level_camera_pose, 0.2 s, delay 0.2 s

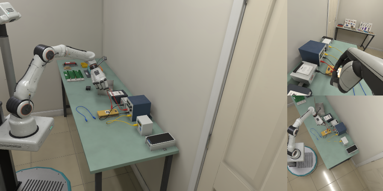R -215 786 1646, 39 91 13, 32 0 -95, 0, tips 25 55 155, 26 75 157, 10 64 89, -15 61 79, -31 60 72. Base. Camera 962, 4 44 90, 100 -9 0
R446697662539591513532500405000t500500500i500500500m500500500r500500500l500500500 B500500500

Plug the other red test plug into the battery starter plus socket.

R446696662539591513532500405000t500507497i501493496m500499500l501500500
